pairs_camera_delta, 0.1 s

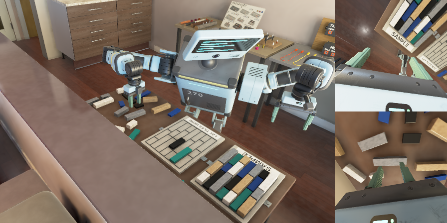R -178 -46 1362, -5 82 57, 66 -40 63, 46. L 483 44 995, -6 82 58, -93 -25 26, 110. Base. Camera 842, 6 -82 -58

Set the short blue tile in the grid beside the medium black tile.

R: position x=-24 y=-15 z=+19 rotation rx=-0.2 ry=+7.4 rz=+5.6 | L: position x=+0 y=+0 z=+0 rotation rx=+0.0 ry=+0.1 rz=+0.0 | base forward=+0 left=+0 turn_left=+0.0
